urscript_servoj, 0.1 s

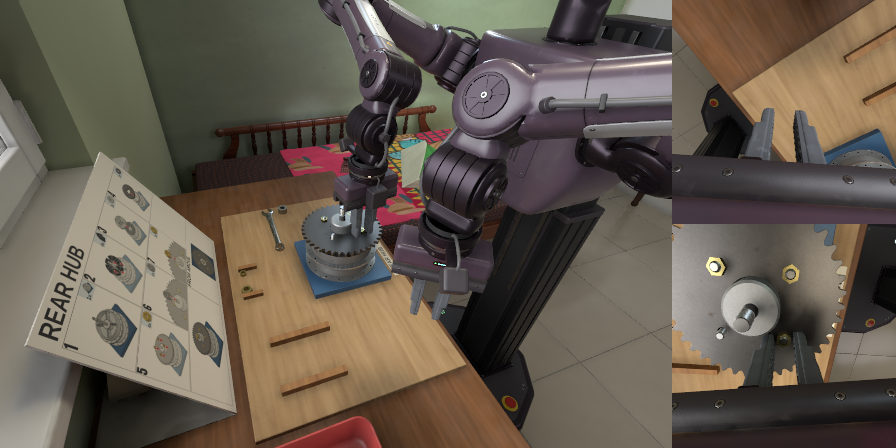R joints 118 16 -110 112 -69 21 86, 393 -18 130, 0 0 -100, -99 -16 0, 18. L joints 142 47 -133 125 -70 26 33, 399 217 168, 0 0 -100, 80 -60 0, 19. Torso joints 666. Base. Camera 633 459 552, -28 -74 -61, -94 34 2
servoj([2.0644, 0.2826, -1.9200, 1.9593, -1.2033, 0.3620, 1.4988]) # right
rq_move(213) # right
servoj([2.4708, 0.8205, -2.3234, 2.1832, -1.2154, 0.4462, 0.5705]) # left
rq_move(211) # left
set_torso([0.666])
set_base([0.000, 0.000, 0.0000])

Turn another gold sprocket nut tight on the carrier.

servoj([2.1147, 0.2773, -1.9675, 1.9825, -1.1403, 0.3825, 1.0428]) # right
rq_move(191) # right
